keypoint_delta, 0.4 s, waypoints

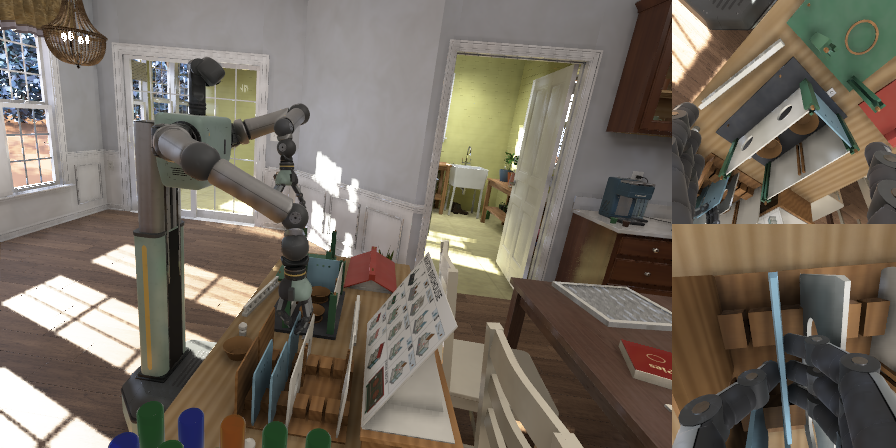R -65 564 937, 7 100 -2, 99 -7 -11, 0, tips 0 -10 144, 23 7 147, 0 7 146, -23 7 146. L -166 351 1475, 9 99 -13, 82 0 57, 126, tips 0 76 145, 23 -74 147, 0 -74 147, -23 -74 147. Base. Camera 709, 2 27 96, 100 -9 0

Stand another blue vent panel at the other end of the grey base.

R500463500504500499495501500t500524486i500485493m500487494r500485493 L500500500t500500500i500501500m500500500r500501500 B500500500
